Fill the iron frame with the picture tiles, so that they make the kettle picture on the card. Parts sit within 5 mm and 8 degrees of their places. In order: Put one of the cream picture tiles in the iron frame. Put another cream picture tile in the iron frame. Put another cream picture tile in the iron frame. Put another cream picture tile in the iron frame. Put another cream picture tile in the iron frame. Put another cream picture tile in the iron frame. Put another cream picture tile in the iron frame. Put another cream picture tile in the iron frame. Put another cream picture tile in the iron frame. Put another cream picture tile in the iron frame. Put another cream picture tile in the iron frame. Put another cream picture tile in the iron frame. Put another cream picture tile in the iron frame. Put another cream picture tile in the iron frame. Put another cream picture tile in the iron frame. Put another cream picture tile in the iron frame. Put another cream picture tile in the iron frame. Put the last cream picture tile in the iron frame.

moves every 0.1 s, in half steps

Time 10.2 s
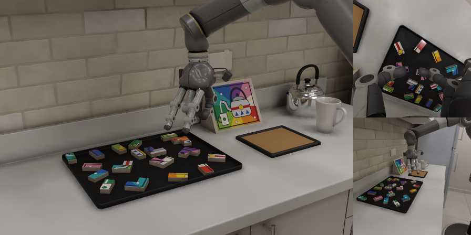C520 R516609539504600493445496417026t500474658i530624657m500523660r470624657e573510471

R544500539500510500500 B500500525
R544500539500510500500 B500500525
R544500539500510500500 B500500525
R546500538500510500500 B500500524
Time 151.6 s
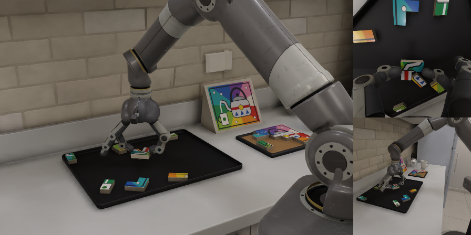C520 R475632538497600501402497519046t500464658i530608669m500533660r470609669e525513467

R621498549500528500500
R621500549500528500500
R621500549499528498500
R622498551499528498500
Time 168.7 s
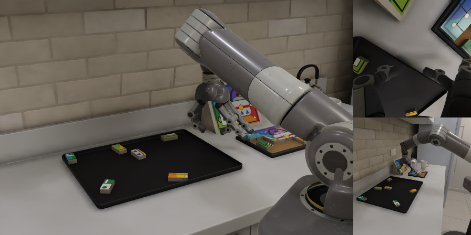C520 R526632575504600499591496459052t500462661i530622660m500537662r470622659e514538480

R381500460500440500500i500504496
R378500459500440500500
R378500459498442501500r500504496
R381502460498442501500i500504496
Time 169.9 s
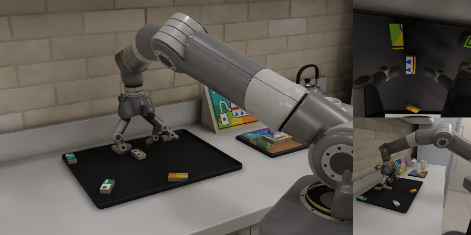C520 R468636556503600502584496554052t500462661i530622660m500537662r470622660e502540467

hold
hold
R498500501500500500500
hold
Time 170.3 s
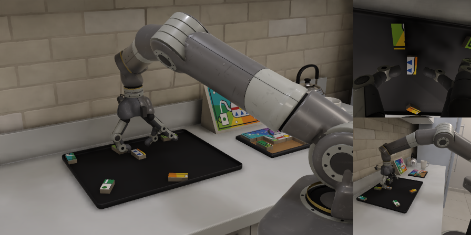C520 R467637555503600502583496555052t500462661i530622660m500537662r470622660e502540466

R500500500
hold
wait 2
R503504500t500508497i500503497m500491498r500503497
R506510501500498500500t500512497m500487498
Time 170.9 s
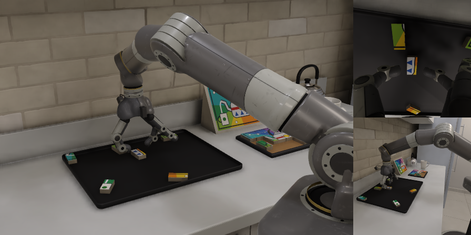C520 R467637555503600502583496555049t500463660i530622660m500535662r470622660e502540466

R504514499
R502516499
R500514500t500504499i500503497m500498499r500503497
R500510500t500504499i500500499m500498498r500500499
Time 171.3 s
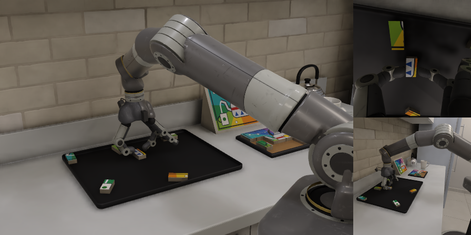C520 R468640555503600502583496556028t500473657i530621660m500524660r470621660e502541467

R500506500t500499500i500504497m500498499r500504497
R500504500t500499500i500502498m500496499r500502498
R500502500t500499500i500501499r500501500
Ri500505496m500501501r500505496
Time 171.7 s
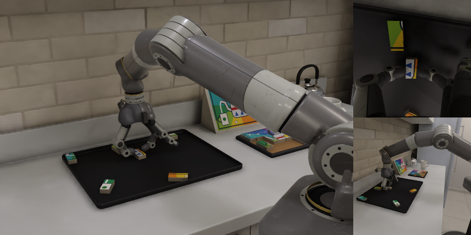C520 R468641555503600502583496556024t500474657i530618662m500521659r470619662e502541467

Rt500501500i500505496r500505496
Ri500508493r500505495
Rt500504500i500504496m500496500r500502498
Rt500505500i500502498m500495500
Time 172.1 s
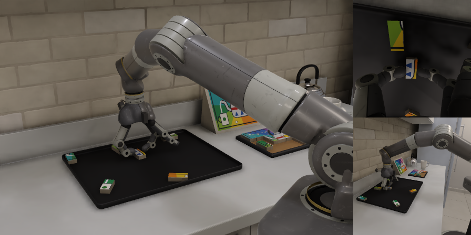C520 R468641555503600502583496556025t500475658i530624658m500522660r470622660e502541467

Rt500505500
Rt500504500m500495500
Rt500500499i500499501m500498499r500503498
Rt500500499i500494505m500496498r500499500
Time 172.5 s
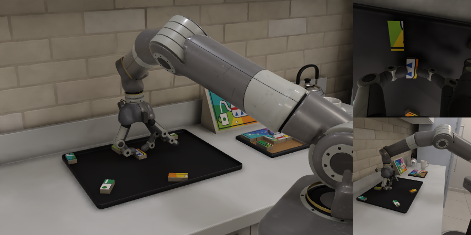C520 R468641555503600502583496556019t500477658i530624657m500519661r470622660e502541467

Ri500493506r500497502
R500500500t500502499i500492506m500496498r500493505
R500498500i500493505r500493505
Rt500503499i500494504r500493505
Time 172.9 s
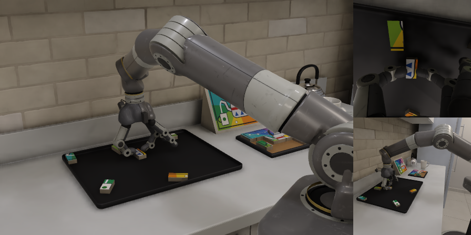C520 R468641555503600502583496556019t500476658i530616664m500519660r470616663e502541467

R500496500i500494504r500495504
Rr500496503
R500494500
R500488500
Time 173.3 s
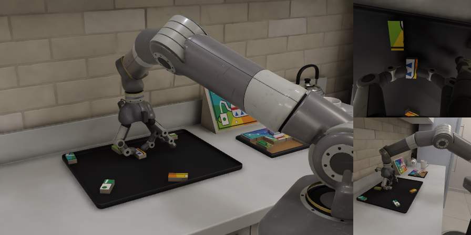C520 R468640555503600502583496556019t500477658i530610668m500519660r470611667e502541467

R503482500
R511476501500504500500r500499501
R524472504500510500500
R543472506500516500500e506482495
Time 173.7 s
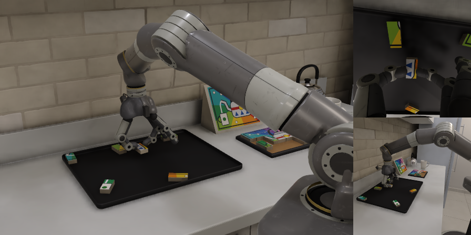C520 R471636556503600502585496553019t500477658i530610668m500519660r470610668e503538466

R564478510500524500500
R588486514499532498500
R606492518499540498500
R617496522500544500500
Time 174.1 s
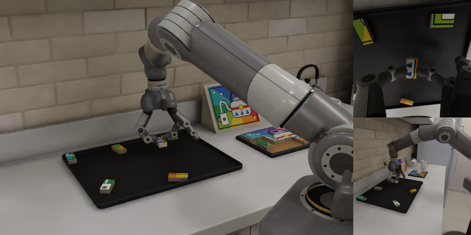C520 R489632559503600501595496531019t500477658i530610668m500519660r470610668e506533466

R624498521500546500500
R624498521500548500500
R626500520499548498500
R624500521499546498500
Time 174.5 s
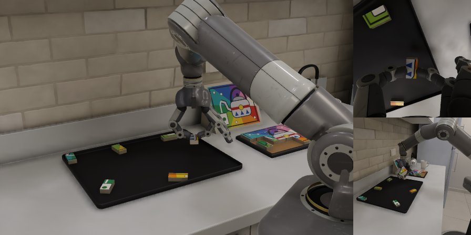C520 R517632563503600500600497495019t500477658i530610668m500519660r470610668e512530470

R624500521500546500500
R626500520500546500500
R626500520500546497500
R626500523500548497500e528518544
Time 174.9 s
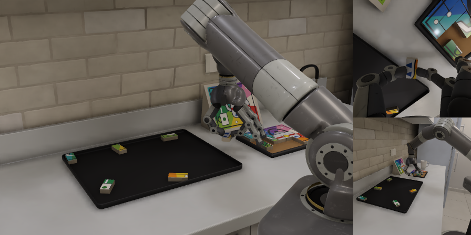C520 R544632568503600499592497460019t500477658i530610668m500519660r470610668e519530479

R624500521499546498500e533522548
R624500521500546500500
R624502521502546499500
R615504519502542499500
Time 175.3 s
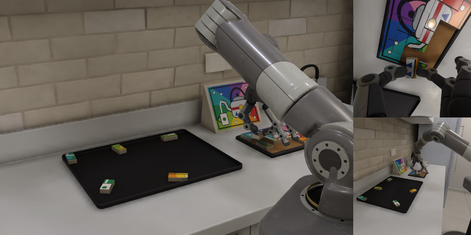C520 R572632573503600497572496430019t500477658i530610668m500519660r470610668e528535490

R602508516500538500500
R581508515500530500500
R562508510502522499500
R541506506502516499500
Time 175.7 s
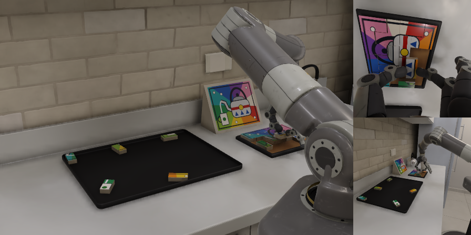C520 R591634576502600497553496415019t500477658i530610668m500519660r470610668e537540498

R525506503502510499500
R512504503
R506500501500502500500
hold
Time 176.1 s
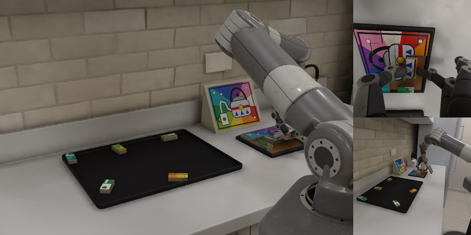C520 R594635576502600497548497413019t500477658i530610668m500519660r470610668e539541500

R500500500
hold
R500500500
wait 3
R499504498503500500500
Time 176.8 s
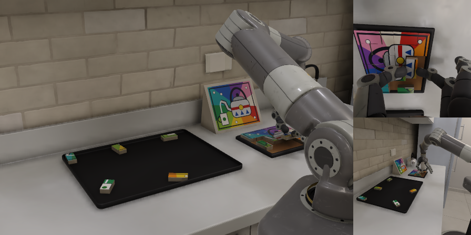C520 R595635576502600497548496413019t500477658i530610668m500519660r470610668e539541500

R500508497506498501500
R500510497
R502510499
R501510502
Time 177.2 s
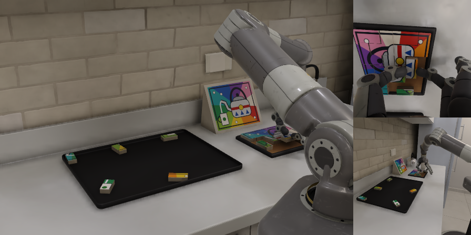C520 R595637576501600499549499413019t500477658i530610668m500519660r470610668e538541499

R501510504
R500508503
hold
R500502500
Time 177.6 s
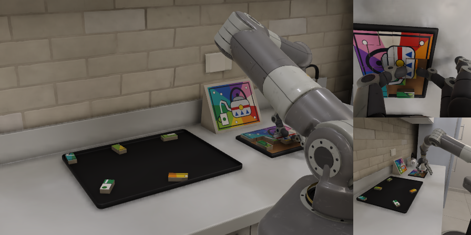C520 R595639577501600499549499413019t500477658i530610668m500519660r470610668e538542500

hold
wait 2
Rt500501499m500498499
Rt500499500m500499500
Rt500498500m500502500
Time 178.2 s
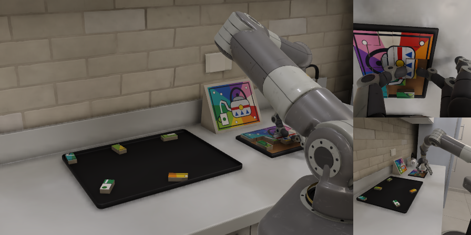C520 R595639577501600499549499413019t500476658i530610668m500519660r470610668e538542500

Rt500497500m500503500
Ri500504497m500505500r500504497
Rt500499500i500509494r500509493
Ri500511492r500511492
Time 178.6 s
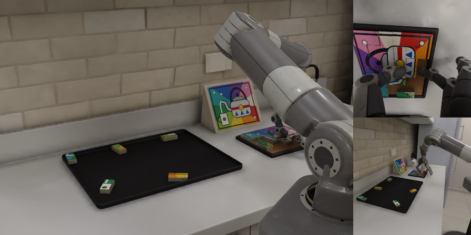C520 R595639577501600499549499413025t500474658i530611667m500522660r470612667e538542500

Ri500510493r500510492
Ri500506495r500507495
Ri500504496
R499494498r500502498
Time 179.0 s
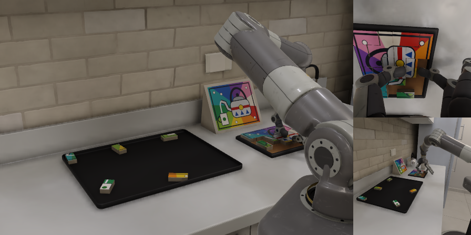C520 R595639577501600499549499413026t500474658i530623659m500524660r470624658e538542500

R499486498r500501499
R495480497500496500500
R488476492500490500500
R472476481500478500500i500501500
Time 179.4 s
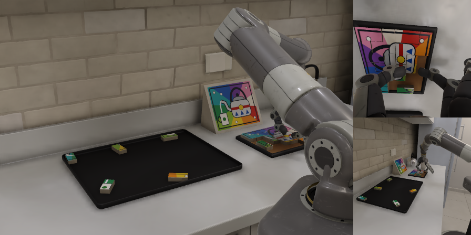C520 R593635576501600500552499415026t500474658i530624657m500524660r470625657e538539498

R455480469500464500500
R435484457500450500500
R416490446500436500500
R405496438500428500500e460444427
